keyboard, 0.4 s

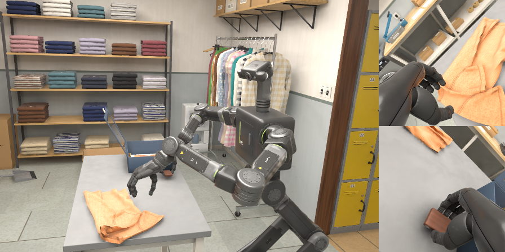R -92 683 1583, 0 100 0, -94 0 -35, 35, tips 15 21 124, 21 72 125, 4 72 124, -12 72 122, -28 69 109. L -156 560 1103, -5 100 0, 100 5 3, 42, tips 15 -18 124, 21 -75 125, 4 -76 126, -13 -76 122, -27 -78 109. Base. Camera 713, 1 26 97, 100 -4 0

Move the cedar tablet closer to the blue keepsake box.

R> d8 f6 w6 q1 x15 L> x1
